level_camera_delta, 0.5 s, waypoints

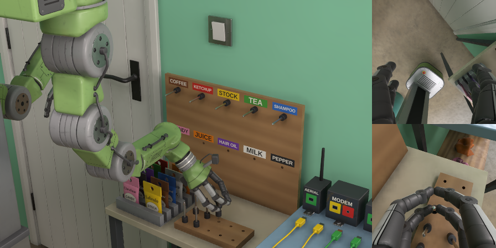R 80 925 1500, 62 77 -15, -24 0 -97, 0, tips 18 -6 146, 18 7 146, -18 9 147, -18 -9 147. L -398 745 1802, 0 100 0, 99 0 11, 126, tips 18 74 147, 18 -74 147, -18 -74 147, -18 74 147. Base. Camera 1011, -1 41 91, 100 3 0

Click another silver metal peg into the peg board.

R465426537533527507500t500501498i500498499m500495498r500505498 L500500499 B500500500
